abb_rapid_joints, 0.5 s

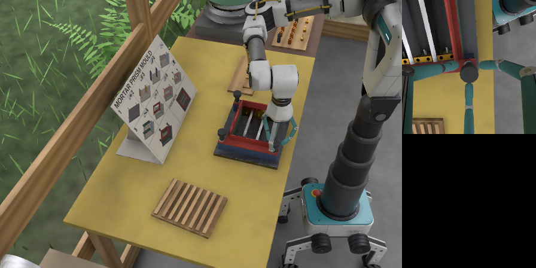R joints 75 10 -87 103 -104 94 145, 353 115 104, 0 0 -100, -60 80 0, 41, tips 0 -27 199, 23 13 200, -23 13 199. Torso joints 449. Base. Camera 536 1020 1166, 5 -67 -74, -100 -3 -4
MoveAbsJ [75.5,10.2,-86.9,102.6,-104.5,93.5,144.5], vmax, fine, tool0;
g_MoveTo 40.5;
Set_thumb [0.0,-26.8,199.3];
Set_index [23.0,13.5,199.5];
Set_middle [-22.8,13.4,199.4];
Set_torso [449.0];
Set_base [0.0,0.0,0.0];

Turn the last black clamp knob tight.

MoveAbsJ [80.0,10.1,-91.7,102.3,-100.7,88.7,69.2], vmax, fine, tool0;
Set_thumb [0.0,-26.7,199.3];
Set_index [22.5,13.6,199.5];
Set_middle [-22.8,13.5,199.3];
